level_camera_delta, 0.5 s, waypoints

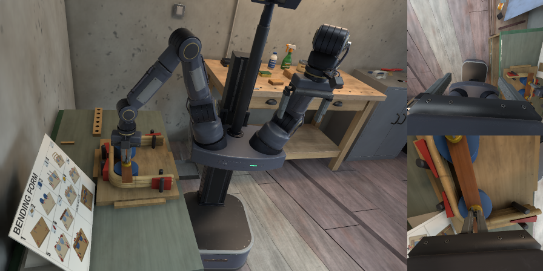R -201 725 882, 0 100 0, 99 0 12, 8. L 347 342 713, 0 100 0, -100 0 -9, 110. Base. Camera 1601, 9 54 84, 99 -16 0

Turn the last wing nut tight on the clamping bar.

R500505500500557500492 L500500500500500500500 B500500500
